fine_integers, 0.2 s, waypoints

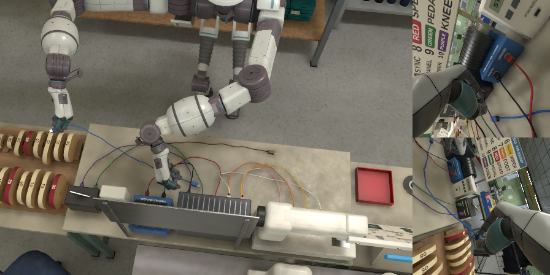R 796 -597 234, 40 -42 -82, 82 56 11, 1, tips 20 43 153, 24 74 155, 9 56 79. L 909 -98 90, 5 58 -81, -99 -5 -10, 7, tips 21 -38 153, 24 -78 155, 9 -54 92. Base. Camera 1466 73 1757, -42 -4 -91, -13 99 1
79557,-59691,23399,12213,22330,-2492,134,2025,4306,15326,2449,7408,15481,901,5552,7879,90938,-9776,9016,-19184,17613,5127,738,2130,-3817,15305,2373,-7787,15454,895,-5403,9237,0,0,0

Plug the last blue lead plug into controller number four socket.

78860,-61863,24915,11682,22667,-2369,0,2180,5299,15070,2533,6480,15222,895,5546,7910,91501,-10121,8469,-19172,17614,5072,771,2111,-3799,15307,2326,-7760,15445,894,-5414,9214,-14,-1,0
